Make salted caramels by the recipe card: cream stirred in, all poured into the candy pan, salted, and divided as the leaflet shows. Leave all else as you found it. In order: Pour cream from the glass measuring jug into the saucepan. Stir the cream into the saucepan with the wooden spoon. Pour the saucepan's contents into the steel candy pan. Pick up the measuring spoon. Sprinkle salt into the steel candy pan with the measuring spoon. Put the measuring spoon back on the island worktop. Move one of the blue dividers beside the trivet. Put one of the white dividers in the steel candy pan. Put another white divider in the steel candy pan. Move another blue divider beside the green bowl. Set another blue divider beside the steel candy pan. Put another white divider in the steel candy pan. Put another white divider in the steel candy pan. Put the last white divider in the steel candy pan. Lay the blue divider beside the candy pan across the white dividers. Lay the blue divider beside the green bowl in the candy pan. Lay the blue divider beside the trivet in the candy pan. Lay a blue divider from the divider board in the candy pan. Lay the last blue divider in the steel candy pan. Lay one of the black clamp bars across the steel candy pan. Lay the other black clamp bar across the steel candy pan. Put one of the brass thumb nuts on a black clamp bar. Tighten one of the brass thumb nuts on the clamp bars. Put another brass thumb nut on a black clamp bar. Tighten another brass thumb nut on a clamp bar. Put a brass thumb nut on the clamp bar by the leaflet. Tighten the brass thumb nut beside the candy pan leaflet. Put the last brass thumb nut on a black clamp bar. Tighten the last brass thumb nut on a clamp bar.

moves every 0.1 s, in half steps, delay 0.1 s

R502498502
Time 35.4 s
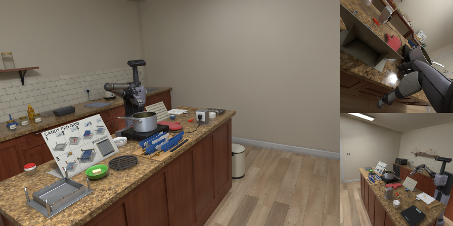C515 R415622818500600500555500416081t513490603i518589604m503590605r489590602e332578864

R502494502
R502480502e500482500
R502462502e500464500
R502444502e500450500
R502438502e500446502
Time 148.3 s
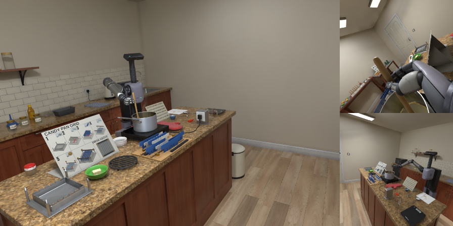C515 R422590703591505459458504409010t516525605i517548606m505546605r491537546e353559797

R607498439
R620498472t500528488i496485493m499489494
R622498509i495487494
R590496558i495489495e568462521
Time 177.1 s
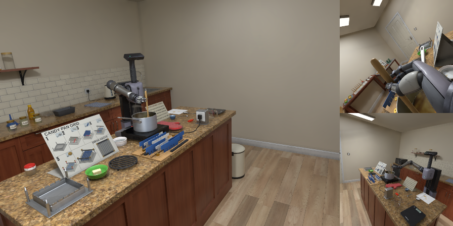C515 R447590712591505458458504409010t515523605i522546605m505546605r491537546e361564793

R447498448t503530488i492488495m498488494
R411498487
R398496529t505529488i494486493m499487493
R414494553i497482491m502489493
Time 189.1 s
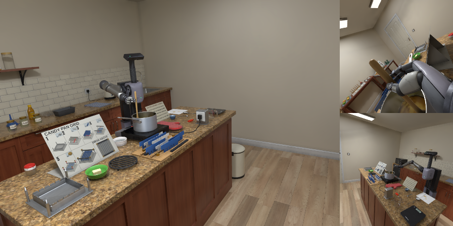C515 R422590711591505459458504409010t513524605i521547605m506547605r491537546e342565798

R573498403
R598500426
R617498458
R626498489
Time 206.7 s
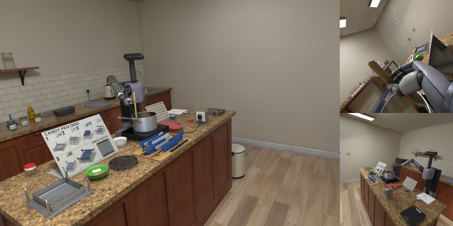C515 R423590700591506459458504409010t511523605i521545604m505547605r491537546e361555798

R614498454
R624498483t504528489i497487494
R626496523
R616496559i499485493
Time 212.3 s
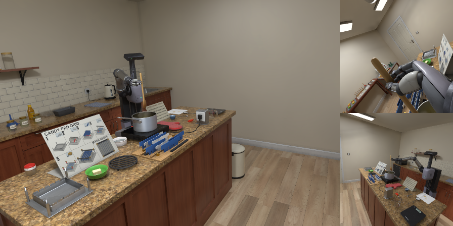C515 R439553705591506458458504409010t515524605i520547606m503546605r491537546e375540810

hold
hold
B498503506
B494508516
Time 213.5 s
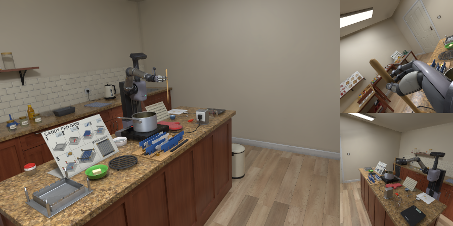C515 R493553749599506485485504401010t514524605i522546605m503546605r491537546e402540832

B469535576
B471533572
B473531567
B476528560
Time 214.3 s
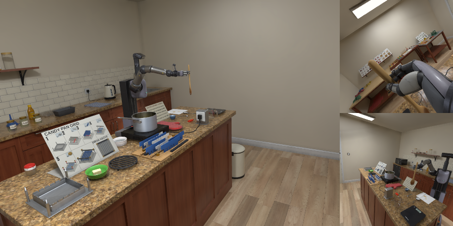C515 R544553833597506523523503403010t512524605i522546605m505547605r491537546e429540875

hold
hold
hold
hold
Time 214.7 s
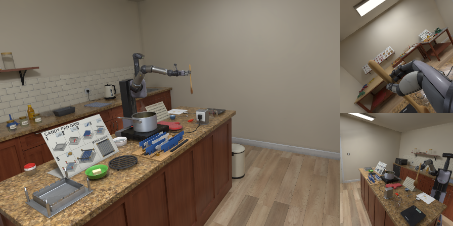C515 R547553839596506526526504403010t512524605i522546605m505547605r491537546e430540878

hold
hold
Rt504528489i495485493m499487494
hold
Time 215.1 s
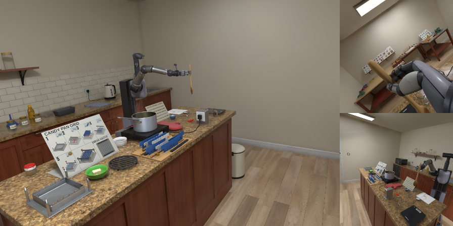C515 R547553839596506526526504403010t512524605i522546605m505547605r491537546e430540878

hold
hold
R493532527481484504500
R486566553465466508500t501528489i497483492m503490494
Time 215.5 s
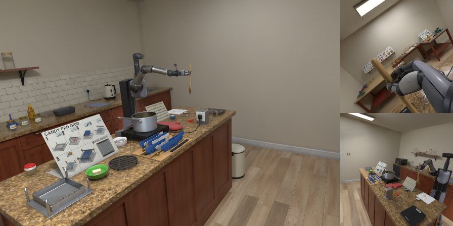C515 R547553839596506526526504403010t514524605i520546605m501545605r491537546e430540878

R482588571453454511500
R482588577451450511500
R481590580449450511500
R483588583449450511500e476578425
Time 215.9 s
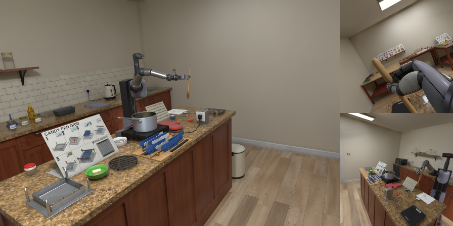C515 R544568849587520544548484414010t513524605i517547605m504545605r491537546e424547865

R484580575453454509500e481582436
R485570563459460508500e489570453
R484566557461464508500t500528489e502534482
R485574565459460510500
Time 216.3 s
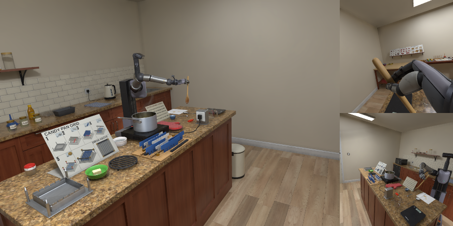C515 R541583863571540558571465438010t513524605i517547605m504545605r491537546e421560854

R484586579455456511500
R483592585450452513500
R483592583448450513500
R483592581448450513500
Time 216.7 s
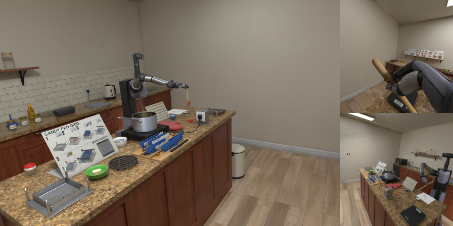C515 R538598875552560560585457469010t513524605i517547605m504546605r491537546e426558858

R483592583448450513500t499528489m500490495e553492546
R483594585448452513500e555496548
R483592585449452511500
R483592585449452511500
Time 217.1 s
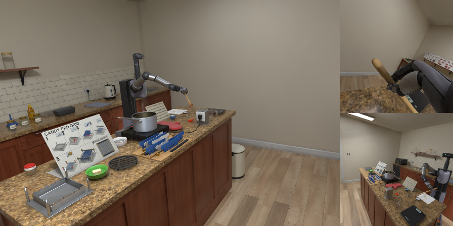C515 R534616889529581550591461510010t511524605i517546605m504546605r491537546e436556866

R485592585449452511500
R483594587448452513500
R483594587450452513500t504528489m500488493
R483590583453454511500e555520590
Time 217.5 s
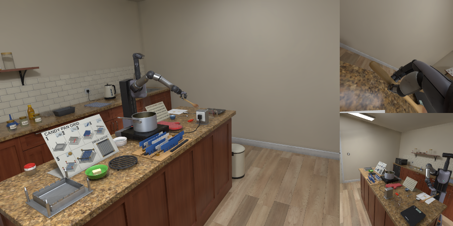C515 R531634904511595528585476548010t508524605i517545605m504547606r491537546e447556879

R484582575457460509500e547524585
R488556553469472507500e530518561
R493528529481484504500e516510538
Re506504515
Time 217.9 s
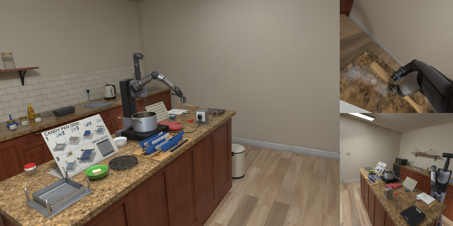C515 R528649916501600503570498571010t508524605i517545605m503547605r491537546e456560894

Rt506528489i500485492
R498498502
hold
hold
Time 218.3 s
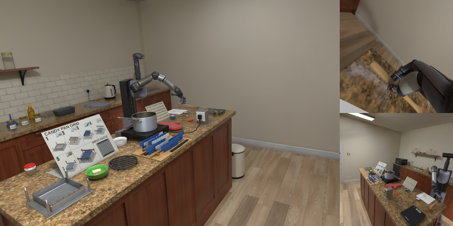C515 R528651917500600500568500573010t509524605i517545605m503547605r491537546e456560896

R498498502
hold
hold
hold
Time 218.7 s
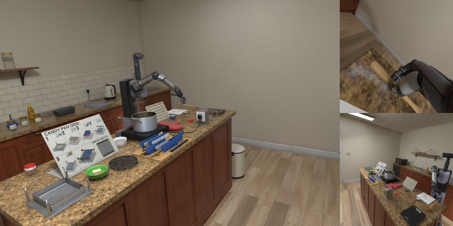C515 R528651917500600500568500573010t509524605i517545604m503547605r491537546e456560896

R500498500
hold
hold
hold
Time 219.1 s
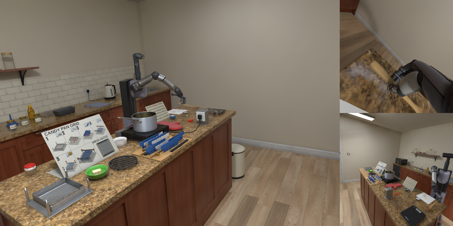C515 R528651917500600500568500573010t509524605i517545604m503547605r491537546e456560896

R496514502496506496500
R496530504493512491500
R493540505491516489500
R495540506489516489500
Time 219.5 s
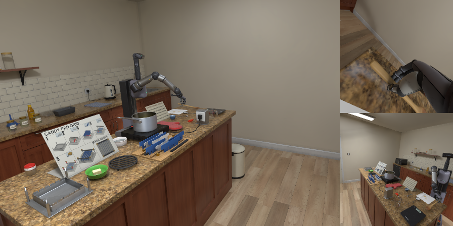C515 R528653917502600498570500571010t509524605i517545604m503547605r491537546e456561895

R496528504493512493500
hold
hold
hold
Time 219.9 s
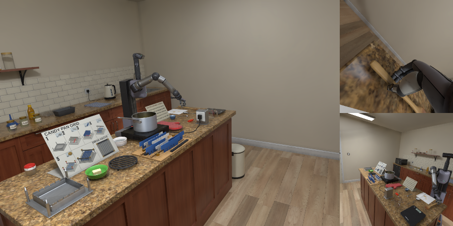C515 R527659917506600493576500565010t509524605i517545604m503547605r491537546e457563894

Rt506528489i499486494
R500502502
R500506502500500498500i501484493
R500510502t503528489i502482491m501490495
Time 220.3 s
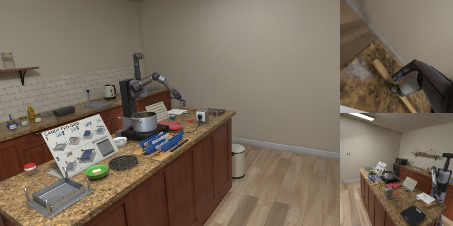C515 R527659917506600493576500565010t512524605i514547605m503546605r491537546e457563894

R498510502
R498510502t500528489i499484493
R500510502i497488495
R500498502
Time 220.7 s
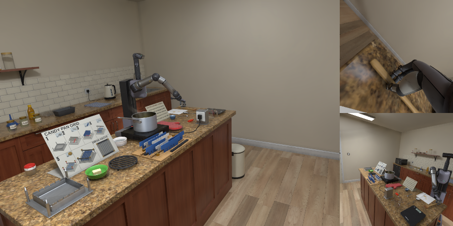C515 R527661917507600493576499565010t513523605i520545605m503546605r491537546e457564892

hold
Ri498486494
hold
hold
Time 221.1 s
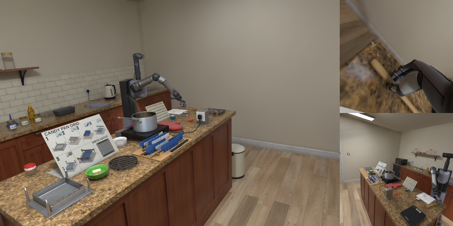C515 R528661917507600493576499565010t512523605i520546605m503546605r491537546e457564893

R498498502i495490496m502489494
Rt502518495i497495498m501493497
Rt501503499i500499499m500498499
Rt501498500i501501500m498500500
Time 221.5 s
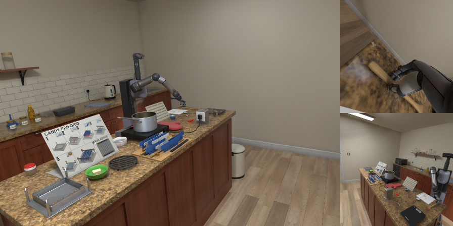C515 R528661917507600493576499565010t510524605i521545605m505547605r491537546e457564893

Rt501497500i501502500m499502500
Rt501497500i501503500m498503500
Rt501496500i501509500m499507500r500499501
Rt501491500i501515500m500514500r500498505
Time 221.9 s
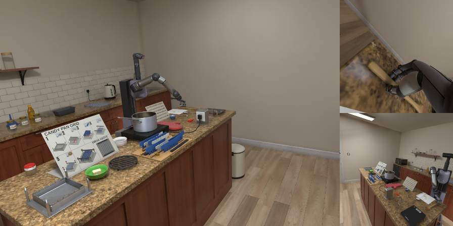C515 R528661917507600493576499565016t511520605i522547605m503550606r491537546e457564893

Rt501495500i499514500m502512500r500497505
Ri497509500r500498505
Rt501501499m502503499r500499504
Rt501501500r500500503
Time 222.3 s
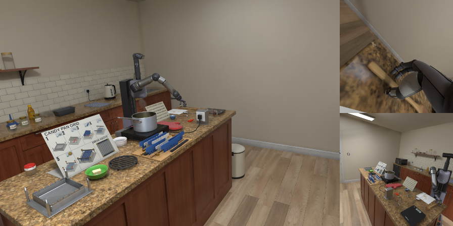C515 R528661917507600493576499565036t512514605i522563605m504563606r492534552e457564893

Rr500500502
R498492502
R498478502r500500501
R498454502
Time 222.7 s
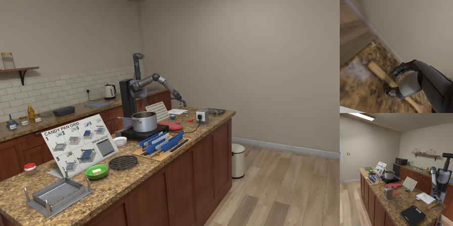C515 R528660917507600493576499565037t513515605i520564605m505564605r492533555e457564893

R498422502
R498410502
R498436502
R498472502
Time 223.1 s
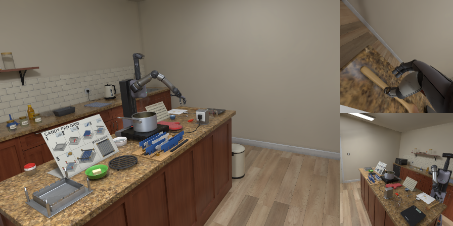C515 R528649917507600493576499565036t513515605i520564605m505564605r492533555e454555897

R500494502
hold
hold
Rt502501500i500502500
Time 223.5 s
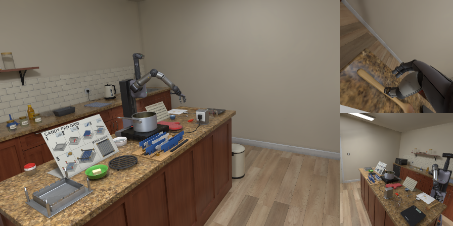C515 R528646917507600493576499565036t513515605i520564605m505564605r492533555e453553899

Rt519508499i500510500m500507502r500500503
Rt538528491i502535493m500526502r499503522
Rt541545477i502548482m500544495r497533544
Rt523555465i502542478m499552481r494577530
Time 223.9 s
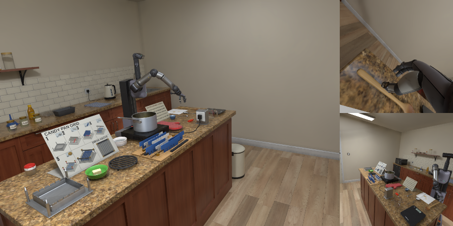C515 R528645917507600493576499565040t533524604i521578605m505574607r491533562e453553899

Rt496549465i500519486m499537480r495580504
Rt488529478i500506494
Rt494510492i500499500r499517489
Rt497502498i499491505m499496504r500503498
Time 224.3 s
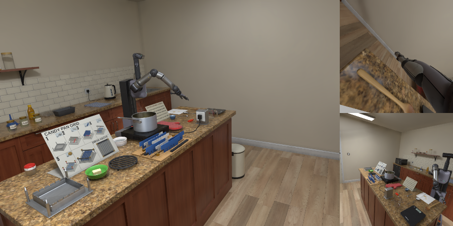C515 R528646917507600493576499565025t553583565i522616587m504626589r486614589e453553899

Rt501499501i498472508m500477512r501488507
Rt502497503i498459502m500457510r502467510
Rt503496503i499465494m500455501r503458503
Rt503497502i499482494m500471496r502466496
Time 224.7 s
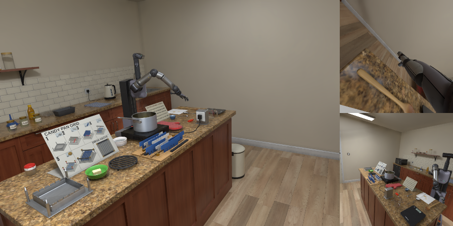C515 R528646917507600493576499565000t552584565i520587596m504602600r487602595e453553899

Ri500494497r501481493
Rt501499501i500498498m500494497
Rr500497498
Rm500498498
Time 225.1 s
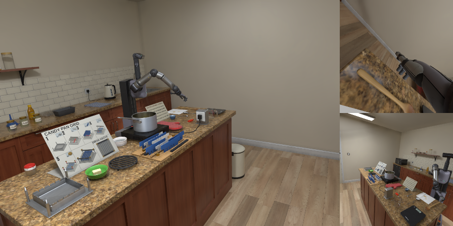C515 R528646917507600493576499565000t555581567i520568589m504572595r489567590e453553899

R502494498500502498500
R511484491501504492500
R524470480504506484500
R536454466505510476500
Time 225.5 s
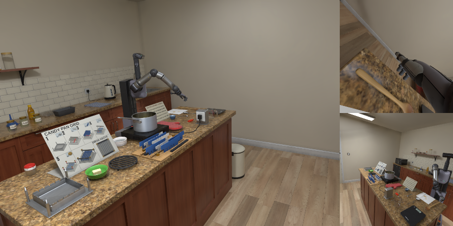C515 R528645917509599493576498564000t555580567i520568588m504570593r489566589e452553898

R544438448505516470500
R548424429504522466500
R548412409502528462500
R542402386500534462500
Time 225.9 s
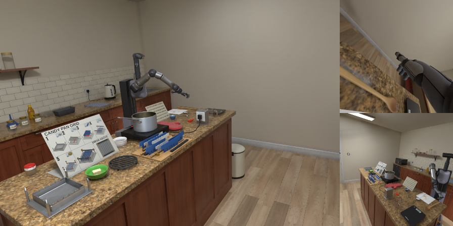C515 R536635908524597495580483557000t555580567i520568588m504570593r489566589e449553887

R531396360498540464500
R513394338497544468500e428520398
R493398322497548474500e419532395
R468408312498550482500e410542398
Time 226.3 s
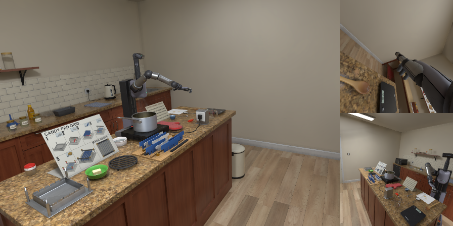C515 R544617884544589486585464538000t555580567i520568588m504570593r489566589e438554870

R444422307499550490500e405546409
R422436311500548496500e402550421
R404452321504544502500e402554433
R393468338507538507500e405558444
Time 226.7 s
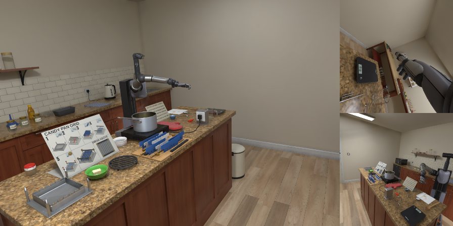C515 R536602849544585472590457510000t555580567i520568588m504570593r489566589e422562853

R386482357509532509500e408556456
R388494380509524511500e417554467
R394500402511518511500e428550476
R408504424511514509500e439546484
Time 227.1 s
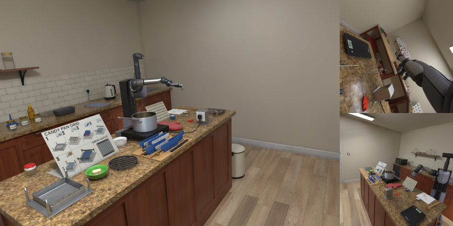C515 R515598821534589469591461489000t555580567i520568588m504570593r489566589e405572844

R424506444509510507500e453536489
R444506462505506507500e466526494
R464502478504504504500
hold
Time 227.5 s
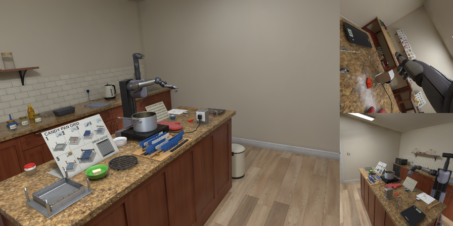C515 R500599809527592472592467481000t555580567i520568588m504570593r489566589e395579842

R496498500
hold
hold
hold
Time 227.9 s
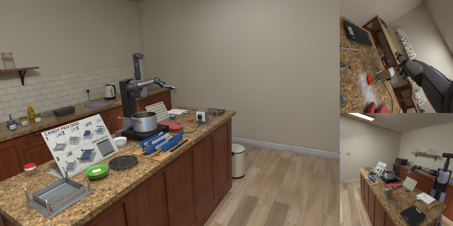C515 R498599807526593473592468479000t555580567i520568588m504570593r489566589e394580842

hold
R502500504
hold
hold
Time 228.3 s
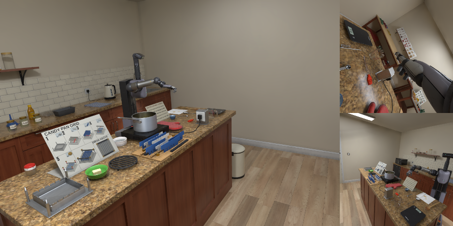C515 R498600807526593473592468479000t555580567i520568588m504570593r489566589e394580842

hold
hold
B501495498
B502487494
